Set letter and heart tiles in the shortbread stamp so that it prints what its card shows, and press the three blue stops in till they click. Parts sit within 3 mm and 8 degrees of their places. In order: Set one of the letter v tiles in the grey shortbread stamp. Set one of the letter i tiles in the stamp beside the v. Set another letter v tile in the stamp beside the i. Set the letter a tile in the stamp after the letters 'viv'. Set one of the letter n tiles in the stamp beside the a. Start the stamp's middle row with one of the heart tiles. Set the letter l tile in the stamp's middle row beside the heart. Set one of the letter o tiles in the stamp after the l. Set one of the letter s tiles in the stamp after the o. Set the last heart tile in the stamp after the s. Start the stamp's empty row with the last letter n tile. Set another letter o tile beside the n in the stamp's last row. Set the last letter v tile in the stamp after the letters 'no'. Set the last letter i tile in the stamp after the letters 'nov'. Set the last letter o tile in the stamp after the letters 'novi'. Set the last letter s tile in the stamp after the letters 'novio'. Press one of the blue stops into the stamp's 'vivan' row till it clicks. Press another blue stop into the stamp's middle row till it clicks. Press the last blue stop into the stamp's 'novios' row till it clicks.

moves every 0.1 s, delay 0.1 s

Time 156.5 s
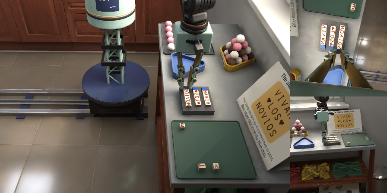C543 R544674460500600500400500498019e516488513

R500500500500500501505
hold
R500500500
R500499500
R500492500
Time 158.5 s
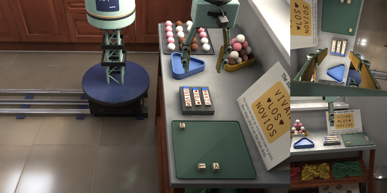C543 R553642443500600500400500498100e513477520

hold
hold
hold
hold
hold
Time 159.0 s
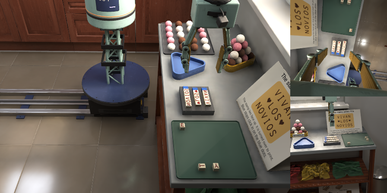C543 R553642443500600500400500498099e513477520

hold
hold
hold
hold
hold
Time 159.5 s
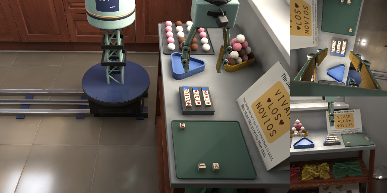C543 R553642443500600500400500498099e513477520

done
